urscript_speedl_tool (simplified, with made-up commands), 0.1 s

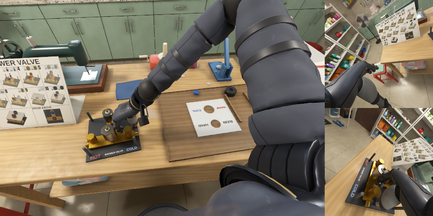R -142 516 324, 0 100 0, -100 0 -4, 33, tips 15 23 125, 24 70 126, 6 71 126, -10 40 66, -22 39 59. L -524 280 -102, 0 100 0, 65 0 -76, 96, tips 15 12 123, 21 -106 124, 4 -106 125, -13 -107 122, -28 -104 102. Base. Head -30 50. Camera 594, 0 77 64, 100 0 0

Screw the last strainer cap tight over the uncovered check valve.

right: speedl(in_tool([0.000, 0.000, 0.000, -0.01, -0.01, -0.03]), a=5)
right: rq_move(176)
right: set_thumb([0.000, 0.029, 0.000])
right: set_index([-0.001, -0.027, 0.000])
right: set_middle([0.000, -0.030, 0.000])
right: set_ring([0.000, 0.000, 0.000])
right: set_little([0.000, 0.000, 0.000])
left: speedl(in_tool([0.000, 0.000, 0.000, 0.00, 0.00, 0.00]), a=5)
left: rq_move(0)
left: set_thumb([0.000, 0.000, 0.000])
left: set_index([0.000, 0.000, 0.000])
left: set_middle([0.000, 0.000, 0.000])
left: set_ring([0.000, 0.000, 0.000])
left: set_little([0.000, 0.000, 0.000])
set_base([0.000, 0.000, 0.00])
set_head([0.00, 0.00])
